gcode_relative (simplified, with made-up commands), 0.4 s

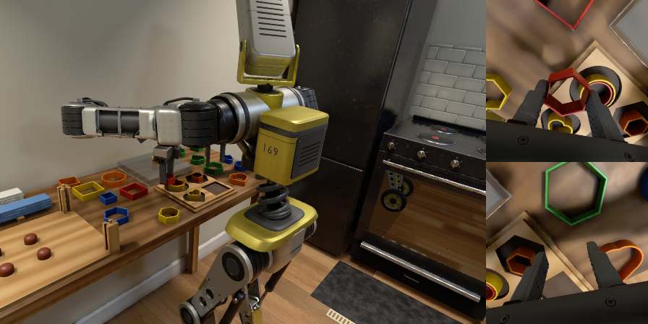R 364 -154 78, -6 2 -100, -34 -94 0, 50. L 348 88 82, 0 0 -100, 52 -86 0, 49. Base. Camera -483 687 588, 59 -71 -39, -74 -67 10

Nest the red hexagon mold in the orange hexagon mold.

T1 G91 G1 X-4.5 Y-85.5 Z-8.1 A-0.7 B-1.9 C8.5 S79.3
T2 G91 G1 X11.7 Y-82.9 Z-1.2 A0.1 B0.1 C1.2 S44.6
